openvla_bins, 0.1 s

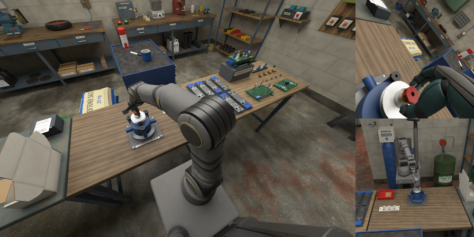R -224 -35 638, 1 64 77, -67 -57 48, 37, tips 13 14 104, 20 64 105, 6 64 105. Base. Camera 659, 0 -63 -78

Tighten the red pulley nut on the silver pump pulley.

128 128 128 128 106 101 118 128 128 128 128 128 128 128 128 128 128 128 128
